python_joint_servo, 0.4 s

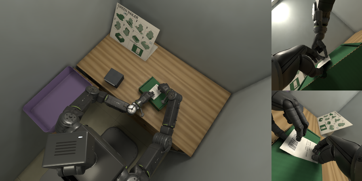R joints 54 5 -40 47 69 -61 -53, 640 0 107, 6 14 -99, 37 92 15, 6, tips 13 30 104, 20 49 105, 5 48 105, -8 34 56, -18 33 50. L joints 41 27 -82 99 -42 -66 96, 559 22 115, 72 -8 -69, -68 7 -72, 24, tips 13 -19 104, 20 -55 105, 5 -55 105, -8 -35 54, -18 -33 48. Torso joints 762. Base. Camera 228 -99 1223, 24 20 -95, 66 -75 1
right.servo_j([0.948, 0.094, -0.700, 0.818, 1.212, -1.057, -0.931])
right.gripper.move(0.006)
right.move_thumb(0.013, 0.030, 0.104)
right.move_index(0.020, 0.049, 0.105)
right.move_middle(0.005, 0.048, 0.105)
right.move_ring(-0.008, 0.034, 0.056)
right.move_little(-0.018, 0.033, 0.050)
left.servo_j([0.718, 0.465, -1.438, 1.722, -0.729, -1.144, 1.679])
left.gripper.move(0.024)
left.move_thumb(0.013, -0.019, 0.104)
left.move_index(0.020, -0.055, 0.105)
left.move_middle(0.005, -0.055, 0.105)
left.move_ring(-0.008, -0.035, 0.054)
left.move_little(-0.018, -0.033, 0.048)
torso.move(0.762)
base.move(0.000, 0.000, 0.000)

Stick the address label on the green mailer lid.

right.servo_j([0.945, 0.082, -0.696, 0.782, 1.220, -1.043, -0.963])
right.gripper.move(0.010)
right.move_thumb(0.011, 0.027, 0.105)
right.move_ring(-0.009, 0.034, 0.056)
right.move_little(-0.018, 0.033, 0.051)
left.servo_j([0.720, 0.464, -1.437, 1.716, -0.725, -1.139, 1.680])
left.gripper.move(0.022)
left.move_thumb(0.014, -0.021, 0.105)
left.move_little(-0.018, -0.033, 0.049)
